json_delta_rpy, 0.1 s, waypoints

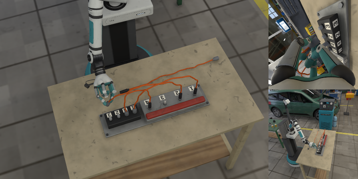R 693 -205 939, 89 2 -46, -11 98 -16, 13, tips 0 -20 150, -20 6 93, 8 11 144, -4 10 142, -26 -8 108. Base. Camera 1724 -279 2618, -53 11 -84, 27 96 -4

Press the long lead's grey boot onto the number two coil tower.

{"arm": {"position": {"x": 34.3, "y": 23.4, "z": -11.6}, "rotation": {"roll": 8.7, "pitch": -6.9, "yaw": 3.1}, "grip": 0.00, "thumb": {"thumb_x": 0.0, "thumb_y": 27.8, "thumb_z": -16.0}, "index": {"index_x": 0.2, "index_y": 0.2, "index_z": 0.0}, "middle": {"middle_x": -8.8, "middle_y": -12.9, "middle_z": -9.8}, "ring": {"ring_x": 8.1, "ring_y": -13.0, "ring_z": -10.6}, "little": {"little_x": 0.5, "little_y": 0.2, "little_z": 0.8}}, "base": {"forward": -0.4, "left": -0.3, "turn_left": 0.0}}
